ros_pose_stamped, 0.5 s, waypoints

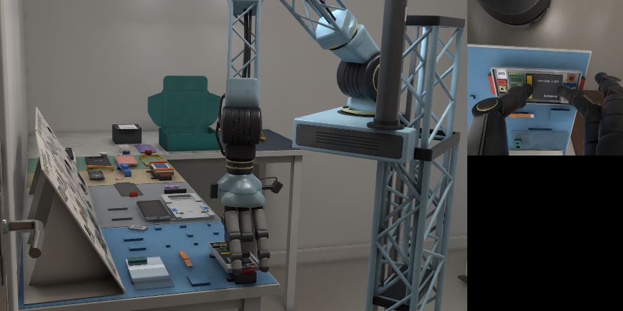R 147 545 853, 0 1 -100, -75 66 0, 44, tips 0 -34 176, 30 95 176, 0 33 178, -30 99 175. Base. Camera -505 1652 1336, 50 -84 -21, -85 -52 3
pose: {position: {x: 0.1469, y: 0.5448, z: 0.8525}, orientation: {x: -0.413, y: 0.911, z: 0.003, w: 0.001}}
gripper: {position: 0.0437}
thumb: {thumb_x: 0.0000, thumb_y: -0.0339, thumb_z: 0.1757}
index: {index_x: 0.0303, index_y: 0.0952, index_z: 0.1758}
middle: {middle_x: 0.0000, middle_y: 0.0331, middle_z: 0.1782}
ring: {ring_x: -0.0303, ring_y: 0.0989, ring_z: 0.1751}
base: {forward: 0.0000, left: 0.0000, turn_left: 0.000}

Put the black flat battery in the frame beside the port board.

pose: {position: {x: 0.1482, y: 0.5453, z: 0.8541}, orientation: {x: -0.413, y: 0.911, z: 0.003, w: 0.001}}
gripper: {position: 0.0291}
thumb: {thumb_x: 0.0000, thumb_y: -0.0244, thumb_z: 0.1733}
index: {index_x: 0.0303, index_y: 0.0948, index_z: 0.1760}
middle: {middle_x: 0.0000, middle_y: 0.0175, middle_z: 0.1741}
ring: {ring_x: -0.0303, ring_y: 0.0988, ring_z: 0.1752}
